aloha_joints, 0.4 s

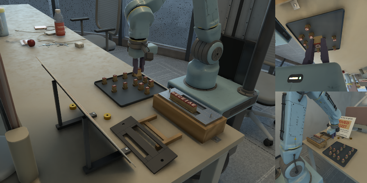R joints 3 16 4 118 -16 55 78, 467 2 875, -1 0 -100, 100 -1 -1, 17. Torso joints 371. Camera 930 608 1211, -54 -69 -49, -80 59 5
[0.058, 0.277, 0.076, 2.055, -0.282, 0.955, 1.365, 0.23, 0.371]

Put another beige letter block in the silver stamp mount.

[-0.150, 0.269, 0.125, 2.053, -0.299, 0.969, 1.624, 0.13, 0.371]
